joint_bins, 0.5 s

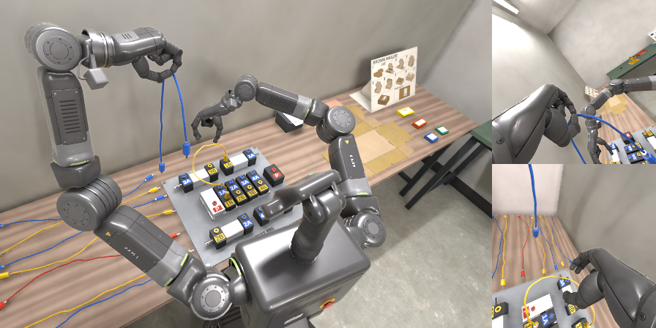R joints 114 16 -92 70 123 -62 6, 513 71 1146, -25 18 -95, 59 80 0, 44, tips 14 17 125, 24 76 125, 7 76 125, -10 40 66, -21 39 59. L joints 127 37 -46 58 128 -94 -17, 390 185 1493, 13 -56 -82, -19 79 -58, 0, tips 17 -39 107, 19 -53 109, 7 -45 63, -10 -43 56, -22 -42 51. Torso joints 275. Base. Camera -171 291 1863, 56 -32 -76, -39 -92 10

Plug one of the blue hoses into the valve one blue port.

124 89 131 95 122 131 134 118 128 128 128 128 128 128 128 128 128 128 128 128 128 128 128 128 128 128 129 128 128 128 0 128 128 128 128 128 128 128 128 128 128 128 128 128 128 128 128 128 128 128
